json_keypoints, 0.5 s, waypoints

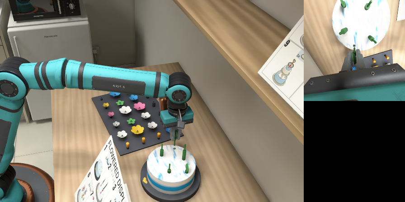R 834 -101 155, 0 0 -100, -97 -23 -1, 11. Camera 670 -948 982, 7 79 -61, 100 -8 1
{"arm": {"points": [833.6, -101.4, 275.3, 849.4, -97.2, 155.4, 818.9, -104.4, 155.2]}}

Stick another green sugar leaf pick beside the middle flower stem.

{"arm": {"points": [833.4, -103.5, 270.8, 848.2, -100.2, 150.9, 820.0, -106.8, 150.7]}}
